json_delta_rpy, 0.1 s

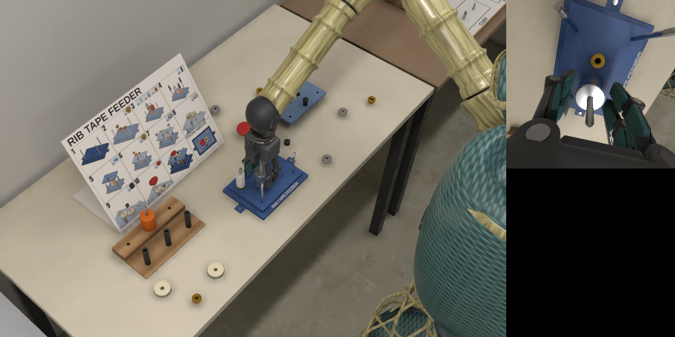R 643 -19 76, 0 0 -100, -97 23 0, 56. Base. Camera 154 985 1486, 28 -56 -78, -89 -46 0

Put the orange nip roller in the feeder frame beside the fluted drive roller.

{"arm": {"position": {"x": 0.5, "y": -0.1, "z": 9.2}}}
